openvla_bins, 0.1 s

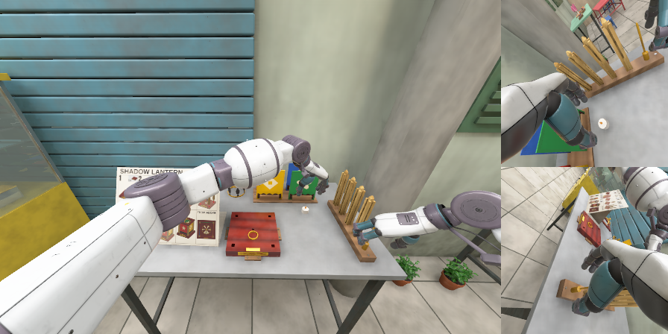R 417 243 549, 8 68 73, -96 -13 24, 78, tips 22 8 153, 34 104 155, 9 108 154. L 262 106 740, -5 78 63, -97 12 -22, 78, tips 22 -8 153, 34 -104 155, 9 -107 154. Base. Head 0 29. Camera 588, 0 -88 -48

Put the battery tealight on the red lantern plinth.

128 133 131 128 128 128 126 128 130 128 128 125 128 128 125 128 130 139 138 125 128 128 134 128 126 128 128 128 128 128 128 128 128 128 128 128 128
